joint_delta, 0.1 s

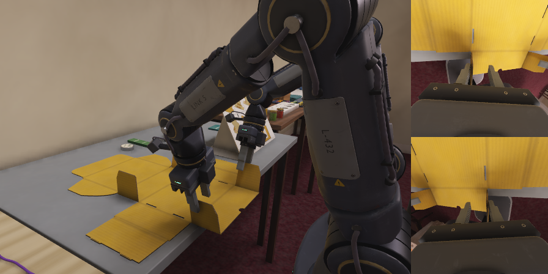R joints -21 17 -17 112 8 52 -1, 397 -129 71, 0 37 -93, 0 -93 -37, 40. L joints 3 17 12 113 -2 51 10, 396 122 72, 0 -37 -93, 1 -93 37, 41. Torso joints 374. Base. Camera 94 635 396, 48 -83 -28, -86 -51 5

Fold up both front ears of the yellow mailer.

R466529519503509467545499 L454531508501489467559499 B500500500
